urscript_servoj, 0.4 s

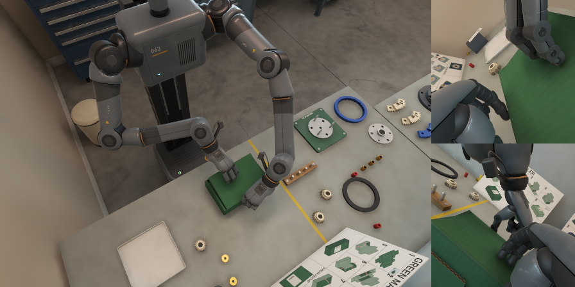R joints 25 30 -57 114 -3 -73 64, 529 -2 970, 17 7 -98, 97 15 18, 55, tips 17 9 124, 27 80 124, 6 82 124, -15 77 121. L joints 86 28 -131 51 12 35 76, 675 28 927, 11 0 -99, -17 99 -2, 20, tips 17 -21 124, 26 -72 125, 6 -44 75, -13 -40 67. Torso joints 762. Base. Camera 814 -245 1892, -40 25 -88, 51 86 2
servoj([0.4403, 0.5273, -0.9982, 1.9824, -0.0509, -1.2733, 1.1232]) # right
rq_move(109) # right
set_thumb([0.017, 0.009, 0.124]) # right
set_index([0.027, 0.080, 0.124]) # right
set_middle([0.006, 0.082, 0.124]) # right
set_ring([-0.015, 0.077, 0.121]) # right
servoj([1.4982, 0.4813, -2.2819, 0.8825, 0.2020, 0.6144, 1.3202]) # left
rq_move(202) # left
set_thumb([0.017, -0.021, 0.124]) # left
set_index([0.026, -0.072, 0.125]) # left
set_middle([0.006, -0.044, 0.075]) # left
set_ring([-0.013, -0.040, 0.067]) # left
set_torso([0.762])
set_base([0.000, 0.000, 0.0000])

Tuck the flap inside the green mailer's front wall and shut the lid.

servoj([0.4787, 0.4908, -0.9761, 1.9545, 0.0993, -1.3893, 1.0671]) # right
rq_move(104) # right
set_index([0.026, 0.080, 0.124]) # right
servoj([1.4976, 0.4798, -2.2825, 0.8794, 0.2026, 0.6161, 1.3206]) # left
rq_move(203) # left
set_thumb([0.016, -0.021, 0.124]) # left
set_index([0.026, -0.072, 0.126]) # left
set_base([0.000, 0.000, -0.0001])
